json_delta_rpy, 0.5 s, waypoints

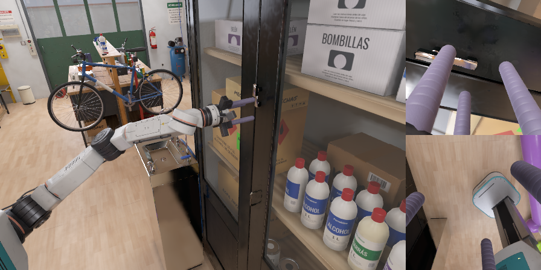R 613 -240 1324, 0 0 -100, 0 -100 0, 116. L 795 656 1544, 71 71 0, 36 -35 -87, 62. Camera 969 -200 1889, -34 82 -46, 93 36 -5

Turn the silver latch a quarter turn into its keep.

{"right": {"position": {"x": 1.1, "y": 0.4, "z": -0.4}}, "left": {"position": {"x": 8.8, "y": 26.8, "z": 55.3}, "rotation": {"roll": -0.3, "pitch": 0.3, "yaw": 0.2}, "grip": 0.35}}
